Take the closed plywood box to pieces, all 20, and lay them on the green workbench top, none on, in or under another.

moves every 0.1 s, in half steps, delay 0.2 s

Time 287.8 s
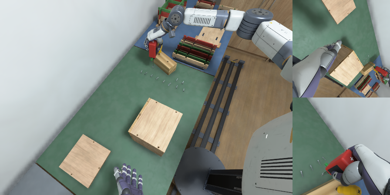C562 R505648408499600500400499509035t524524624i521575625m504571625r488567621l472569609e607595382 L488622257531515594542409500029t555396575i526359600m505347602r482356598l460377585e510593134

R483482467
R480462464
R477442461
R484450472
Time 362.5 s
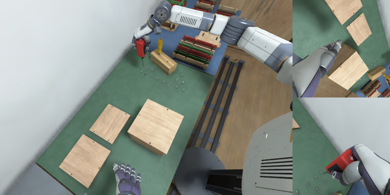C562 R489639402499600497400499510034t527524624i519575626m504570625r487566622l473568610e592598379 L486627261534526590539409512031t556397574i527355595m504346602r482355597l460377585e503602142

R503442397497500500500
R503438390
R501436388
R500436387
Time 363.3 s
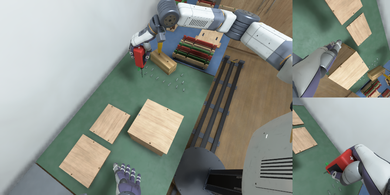C562 R490618363498600496401499510034t527524624i519575626m504569625r487566622l473568610e593592380 L486627261534526590539409512031t556397574i527355595m504346602r482355597l460377585e503602142

R501444385
R502452382
R502468380
R501482375497500500500
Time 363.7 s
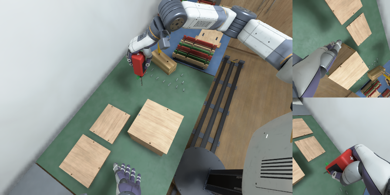C562 R490607339498600495400499509034t527524624i519575626m504569625r487566622l473568610e584588378 L486627261534526590539409512031t556397574i527355595m504346602r482355597l460377585e503602142

R501494375e437490470
R502498377e437492467
R502504398e447492469
R501512428
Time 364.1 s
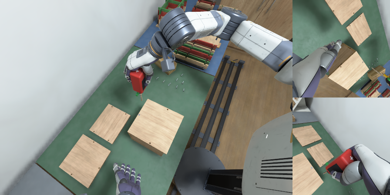C562 R490606318498600494400499509034t527524624i519575626m504569625r487566622l473568610e573587372 L486627261534526590539409512031t556397574i527355595m504346602r482355597l460377585e503602142

R500516460
hold
R502502499
hold
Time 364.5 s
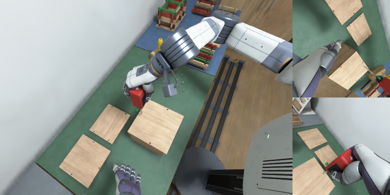C562 R490608308499600494400499509034t527524624i519575626m504569625r487566622l473568610e567587369 L486627261534526590539409512031t556397574i527355595m504346602r482355597l460377585e503601142

hold
hold
hold
R490502503
R481506506
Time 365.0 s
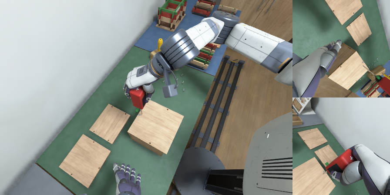C562 R490608308498600494400499509034t527524624i519575626m504569625r487566622l473568610e567587369 L486627261534526590539409512031t556397574i527355595m504346602r482355597l460377585e503601142

R480508504
R486508502
R494508500
R500506500
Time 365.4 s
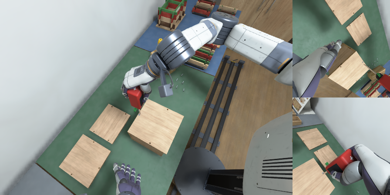C562 R487610309499600494400499509034t527524624i519575626m504569625r487566622l473568610e566588368 L486627261534526590539409512031t556397574i527355595m504346602r482355597l460377585e503601142

R503506500
R501508502
R500512500
R500512500
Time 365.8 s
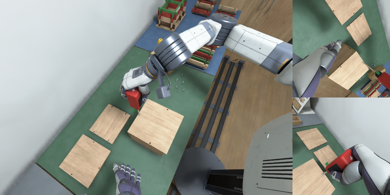C562 R487611309498600494400499509034t527524624i519575626m504569625r487566622l473568610e567589368 L486627261534526590539409512031t556397574i527355595m504346602r482355597l460377585e503601142

R502518499
R500522500
R500526500
R498528501
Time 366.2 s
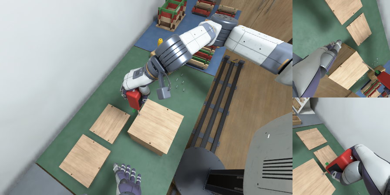C562 R487612309497600494400498509033t528524624i519575626m504569624r487566622l473568610e567590368 L487627261534526590539409512031t556397574i527355595m504346602r482355597l460377585e503601142

hold
Rt492536486
Rt487537485m500494498
hold
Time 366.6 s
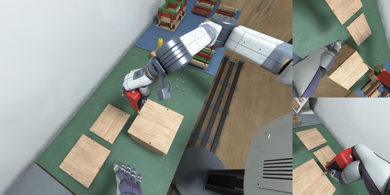C562 R487613309497600494401497511030t535525623i518574625m504566623r487566622l473568610e567590368 L487627261534526590539409512031t556397574i527355595m504346602r482355597l460377585e503601142

hold
R501522502
hold
R501520502
hold
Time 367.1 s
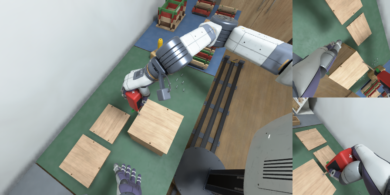C562 R487613309497600493401497511030t534525623i517574625m503566623r487566622l473568610e567590368 L487627261534526590539409512031t556397574i527355595m504346602r482355597l460377585e503601142

hold
hold
R500522500
R500526500
hold
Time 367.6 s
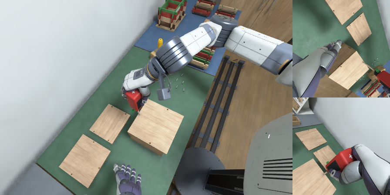C562 R487613309497600493401497511031t534525623i517574625m503566623r487566622l473568610e567591368 L487627261534526590539409512031t556397574i527355595m504346602r482355597l460377585e503601142

R500524503
R500524503
hold
R501522502
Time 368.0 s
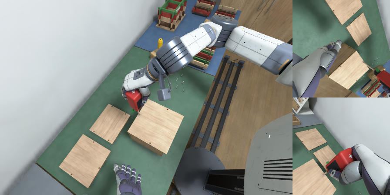C562 R487613309497600493401497511031t534525623i517574625m503566623r487566622l473568610e567591368 L487627261534526590539409512031t556397574i527355595m504346602r482355597l460377585e503601142

hold
R500522503
hold
R500522503
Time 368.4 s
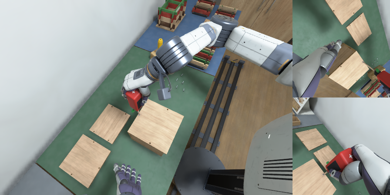C562 R487613309497600493401497510031t533525623i517574625m503566623r487566622l473568610e567591368 L487627261534526590539409512031t556397574i527355595m504346602r482355597l460377585e503601142

hold
R500522503
R500522503
hold
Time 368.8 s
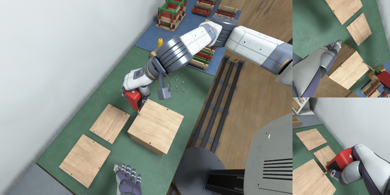C562 R487612309497600493401497510031t533525623i517574625m503566623r487566622l473568610e567590368 L487627261534526590539409512031t556397574i527355595m504346602r482355597l460377585e503601142

hold
hold
hold
R500526503
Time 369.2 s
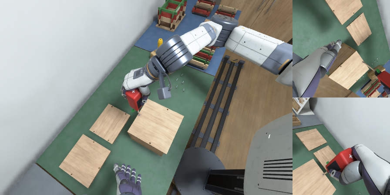C562 R487612309497600493401497510031t533525623i517574625m503566623r487566622l473568610e567590368 L487627261534526590539409512031t556397574i527355595m504346602r482355597l460377585e503601142

hold
hold
hold
R500528503
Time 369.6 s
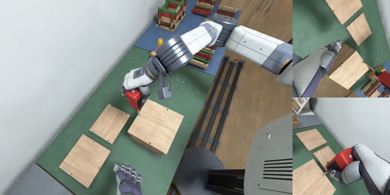C562 R487612309496600493401497510031t533525623i517574625m503566623r487566622l473568610e567590368 L487627261534526590539409512031t556397574i527355595m504346602r482355597l460377585e503601142

R500528503
hold
R500528503
hold
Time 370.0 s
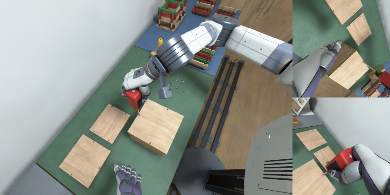C562 R487611309496600493401497510031t533525623i517574625m503567623r487566622l473568610e567590368 L487627261534526590539409512031t556397574i527355595m504346602r482355597l460377585e503601142

hold
R500528503
hold
hold
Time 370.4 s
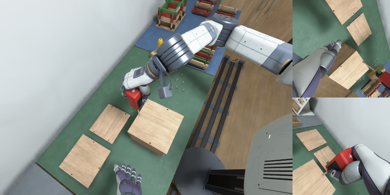C562 R487611309496600493401497510031t533525623i517574625m503567623r487566622l473568610e567590368 L487627261534526590539409512031t556397574i527355595m504346602r482355597l460377585e503601142

hold
hold
hold
hold
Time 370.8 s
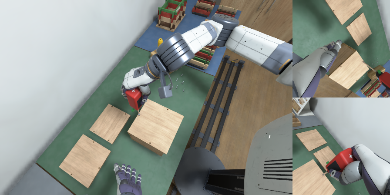C562 R487611308496600493401497510031t533525623i518574625m503567623r487566622l473568610e567590368 L487627261534526590539409512031t556397574i527355595m504346602r482355597l460377585e503601142

hold
R498528504
R498524504
R497524503
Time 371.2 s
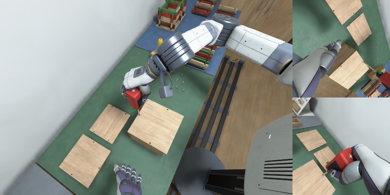C562 R487610309496600493401497510031t533525623i518575625m503567623r487566622l473568610e567589368 L487627261534526590539409512031t556397574i527355595m504346602r482355597l460377585e503601142

R497524503
R500524503
hold
hold
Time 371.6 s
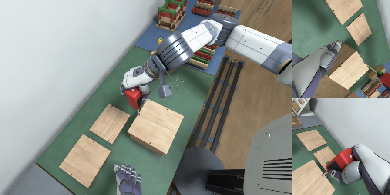C562 R487610309497600493401497510031t532525623i518575625m503567623r487566622l473568610e567589368 L487627261534526590539409512031t556397574i527355595m504346602r482355597l460377585e503601142

hold
hold
R498522501
R498512501
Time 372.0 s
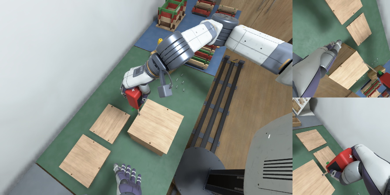C562 R487610309497600493401497510032t531525623i518575625m503568624r487566622l473568610e567589368 L487627261534526590539409512031t556397574i527355595m504346602r482355597l460377585e503601142

R498502501
R498498504
R497498503
R497498500t497537485m501489497
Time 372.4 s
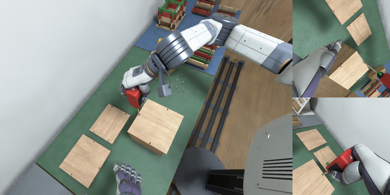C562 R487609309498600494400499509034t526524624i519575626m503570624r487566622l473568610e566588368 L486627261534526590539409512031t556397574i527355595m504346602r482355597l460377585e503601142

R499496496
R503496497t500538484i501474493m501488496
R506496498
R505496503
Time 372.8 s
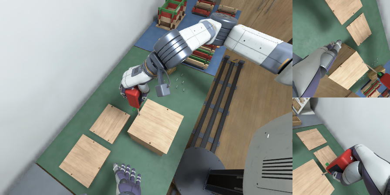C562 R487609309499600494400499509034t524524624i519575626m503571625r487566622l473568610e566588367 L486627261534526590539409512031t556397574i527355595m504346602r482355597l460377585e503601142

R502496506
R500494506t501538484
R496496501
R495496497
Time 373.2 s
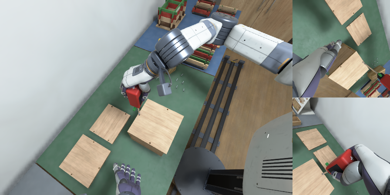C562 R487608309499600494400499509034t526524624i520575626m503570625r487566622l473568610e566588368 L486627261534526590539409512031t556397574i527355595m504346602r482355597l460377585e503601142

R498496494t501538484
R500494494
R505494496
R504494499
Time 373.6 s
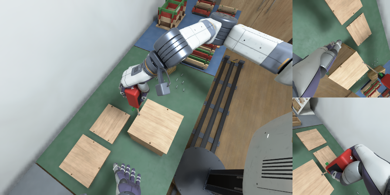C562 R487608309499600494400499509033t529524624i519575626m504569625r487566622l473568610e566588367 L486627261534526590539409512031t556397574i527355595m504346602r482355597l460377585e503601142

R503492503
R500486503
R500480503
R500478500
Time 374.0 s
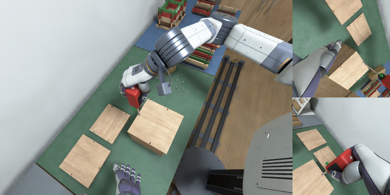C562 R487607309498600494400499509033t529524624i519575626m504569625r487566622l473568610e566587368 L486627261534526590539409512031t556397574i527355595m504346602r482355597l460377585e503601142

R503478500t500537484
R511480506
R520480514
R517486514e516490513
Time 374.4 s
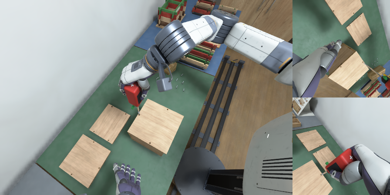C562 R488603310498600494400499509032t531524623i519575626m504568624r487566622l473568610e565585368 L486627261534526590539409512031t556397574i527355595m504346602r482355597l460377585e503601142

Re508490506
R501498502
hold
hold
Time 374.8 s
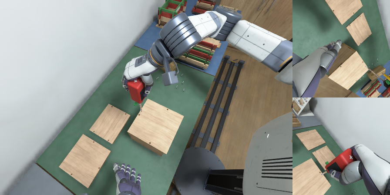C562 R490601311498600494400499509032t532524623i519575626m504568624r487566622l473568610e568584369 L486627261534526590539409512031t556397574i527355595m504346602r482355597l460377585e503601142

R518498518
R538496538
R563494564
R578492578
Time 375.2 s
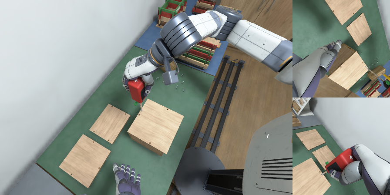C562 R492601314499600494400499509032t532524623i519575626m504568624r487566622l473568610e571584372 L486627261534526590539408512031t556397574i527355595m504346602r482355597l460377585e503601142

R586494587
R587498589
R584512589e629502534
R583528587
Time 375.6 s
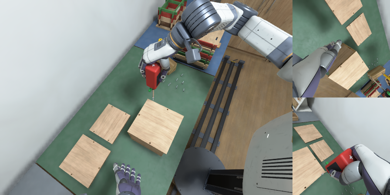C562 R508601330498600494400499509032t532524623i519575626m504568624r487566622l473568610e591586380 L486627261534526590539409512031t556397574i527355595m504346602r482355597l460377585e503601142

R580542584500500500500
R580552581
R576554579
R578556578
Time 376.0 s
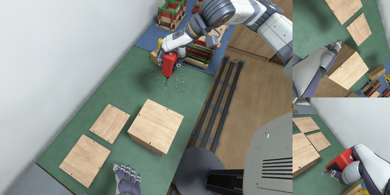C562 R523608346498600494400498509032t532524623i519575626m504568624r487566622l473568610e618587384 L486627261534526590539409512031t556397574i527355595m504346602r482355597l460377585e503601142

R575556578
R576556579
R576558579
R578556581
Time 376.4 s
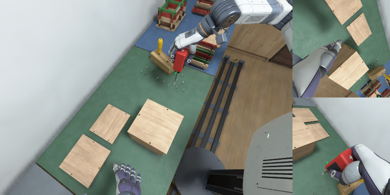C562 R537619361498600494400499509032t532524623i519575626m504568624r487566622l473568610e642583380 L486627261534526590539409512031t556397574i527355595m504346602r482355597l460377585e503601142

R578558578
R576556579
R575556578e554466467
R575554578
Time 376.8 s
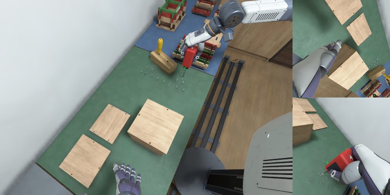C562 R552630376498600494400499509032t532524623i519575626m504568624r487566622l473568610e659574372 L486627261534526590539409512031t556397574i527355595m504346602r482355597l460377585e503601142

R572554575501500502500
R567554569
R547550549
R525544526
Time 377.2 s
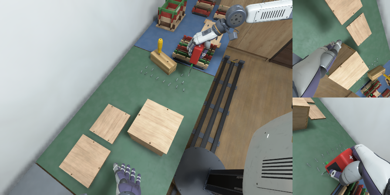C562 R567642392497600494400498509032t532524623i519575626m504568624r487566622l473568610e665570368 L486627261534526590539409512031t556397574i527355595m504346602r482355597l460377585e503601142

R509532508
R500518500
R495506491
R490502482
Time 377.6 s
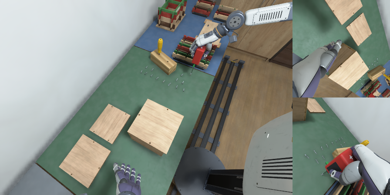C562 R569648394497600494400498509032t532524623i519575626m504568624r487566622l473568610e665570368 L486627261534526590539409512031t556397574i527355595m504346602r482355597l460377585e503601142

R488498476
R485498473
R484498472
R484498469
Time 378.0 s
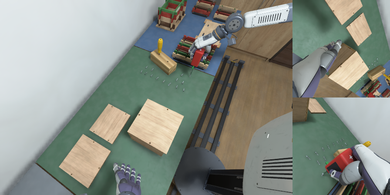C562 R567649390497600495400498509032t532524623i519575626m504568624r487566622l473568610e664570368 L486627261534526590539409512031t556397574i527355595m504346602r482355597l460377585e503601142

R484492469
R483484467
R479462463
R477444461
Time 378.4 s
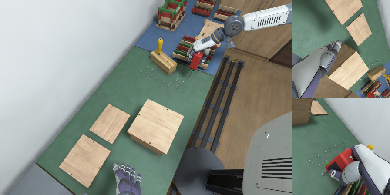C562 R564648385497600495400498509032t532524623i519575626m504568624r487566622l473568610e663570369 L486627261534526590539409512031t556397574i527355595m504346602r482355597l460377585e503601142

R484452472
R494476487
hold
hold
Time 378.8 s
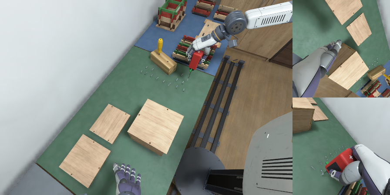C562 R561640379498600495400498509032t532524623i519575626m504568624r487566622l473568610e664570368 L486627261534526590539409512031t556397574i527355595m504346602r482355597l460377585e503601142

R500498500
hold
hold
R511502519
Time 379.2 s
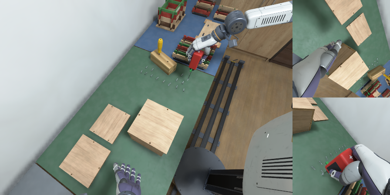C562 R561640379498600494400498509032t532524623i519575626m504568624r487566622l473568610e664570368 L486627261534526590539409512031t556397574i527355595m504346602r482355597l460377585e503601142

R524506543
R536514567
R541518573
R534528558
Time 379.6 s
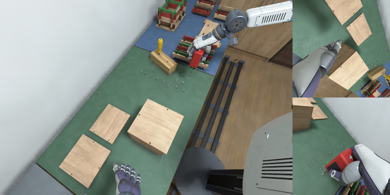C562 R564641386498600494400498509032t532524623i519575626m504568624r487566622l473568610e665569368 L486627261534526590539409512031t556397574i527355595m504346602r482355597l460377585e503601142

R520532533
R506530510
R501520502
R495510491
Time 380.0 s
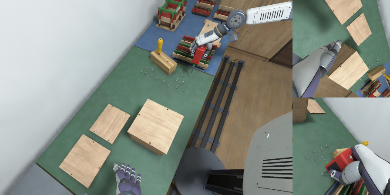C562 R569648394497600494400498509032t532524623i519575626m504568624r487566622l473568610e665570368 L486627261534526590539409512031t556397574i527355595m504346602r482355597l460377585e503601142

R491502484t497537486i500474493m501490496
R488502476
R486500475
R484502472
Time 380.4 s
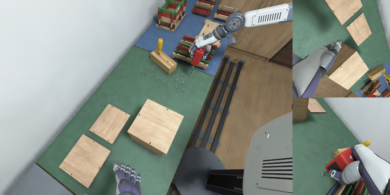C562 R567648391497600495400498509031t532525623i518574626m504567624r487566622l473568610e664570368 L486627261534526590539409512031t556397574i527355595m504346602r482355597l460377585e503601142

R482502470
R482492470
R483480467
R480456462
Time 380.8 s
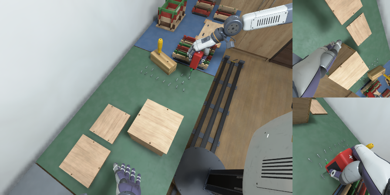C562 R564649386498600494400498509031t533525623i517574626m504567624r487566622l473568610e663570369 L486627261534526590539409512031t556397574i527355595m504346602r482355597l460377585e503601142

R479440460e505502496
R484450472t495536485i502475493
R493476485
hold
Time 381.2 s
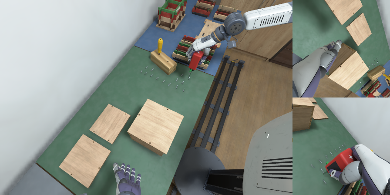C562 R561640380497600495400498509031t532525623i518574626m504567624r487566622l473568610e664570368 L486627261534526590539409512031t556397574i527355595m504346602r482355597l460377585e503601142

hold
hold
R488486513500504500500
R477472528500510500500
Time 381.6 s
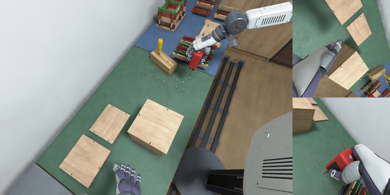C562 R561640379498600494400498509031t532525623i518574626m504567624r487566622l473568610e664570368 L486627261534526590539409512031t556397574i527355595m504346602r482355597l460377585e503601142

R460456548498514501500
R449452563498518501500
R436458573498522501500
R432472580498524501500
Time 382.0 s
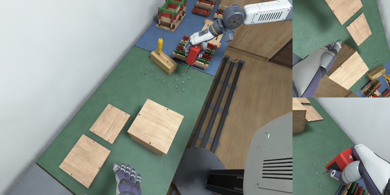C562 R554634387497600494402498517031t532525623i518574626m504567624r487566622l473568610e659574372 L486627261534526590539409512031t556397574i527355595m504346602r482355597l460377585e503601142

R427486584498524501500
R428494585498524501500
R435502577500520500500
R442506568501516502500
